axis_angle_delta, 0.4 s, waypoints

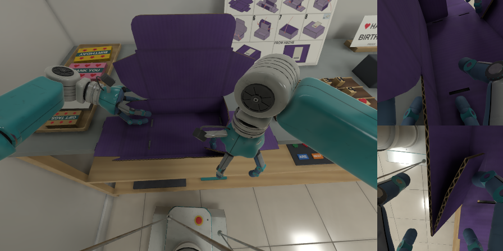R 291 -100 833, -10 -1 -99, 76 -64 -7, 94, tips 0 -54 123, 56 0 123, 0 53 123, -54 0 123. L 435 140 842, 1 -91 -42, -84 -24 49, 62, tips 0 38 123, 38 0 123, 0 -38 123, -37 0 124. Base. Head 3 56. Camera 146 3 1184, 57 3 -82, 4 -100 0

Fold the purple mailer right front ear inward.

right position: 3.1 -2.9 0.0; rotation: 0.11 -0.99 0.00 8.0; gripper: 9.3; thumb: 0.0 0.0 -0.1; index: -0.1 0.0 0.1; middle: 0.0 0.0 0.0; ring: 0.0 0.0 0.0
left position: -0.2 0.1 -0.9; rotation: -0.65 -0.76 -0.01 0.7; gripper: 6.2; thumb: 0.0 0.1 0.0; index: 0.0 0.0 0.0; middle: 0.0 0.0 0.0; ring: -2.3 0.0 -0.2
base: 0.0 0.0 0.0
